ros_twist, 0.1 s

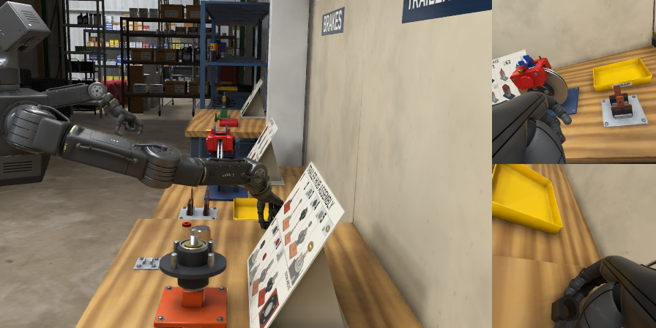R 718 -274 855, 0 0 -100, 95 30 0, 26, tips 12 18 105, 20 57 106, 5 57 106, -9 34 55, -18 33 50. L 521 361 1041, -2 -35 -94, -100 8 -1, 37, tips 12 -5 95, 13 -73 96, 5 -36 62, -9 -34 55, -18 -33 49. Base. Camera -178 -1560 1368, 52 83 -21, 85 -53 2

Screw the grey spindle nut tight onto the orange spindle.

right_twist: {linear: {x: 0.000, y: 0.000, z: 0.000}, angular: {x: 0.00, y: 0.00, z: 0.00}}
right_gripper: {position: 0.009}
right_thumb: {thumb_x: 0.010, thumb_y: 0.086, thumb_z: -0.027}
right_index: {index_x: -0.005, index_y: -0.038, index_z: -0.011}
right_middle: {middle_x: -0.005, middle_y: -0.036, middle_z: -0.014}
right_ring: {ring_x: 0.000, ring_y: 0.000, ring_z: -0.010}
right_little: {little_x: 0.004, little_y: 0.000, little_z: -0.011}
left_twist: {linear: {x: 0.000, y: 0.000, z: 0.000}, angular: {x: 0.00, y: 0.00, z: 0.00}}
left_gripper: {position: 0.037}
left_thumb: {thumb_x: 0.000, thumb_y: 0.000, thumb_z: 0.000}
left_index: {index_x: 0.000, index_y: 0.000, index_z: 0.000}
left_middle: {middle_x: 0.000, middle_y: 0.000, middle_z: 0.000}
left_ring: {ring_x: 0.000, ring_y: 0.000, ring_z: 0.000}
left_little: {little_x: 0.000, little_y: 0.000, little_z: 0.000}
cmd_vel: {linear: {x: 0.000, y: 0.000}, angular: {z: 0.00}}
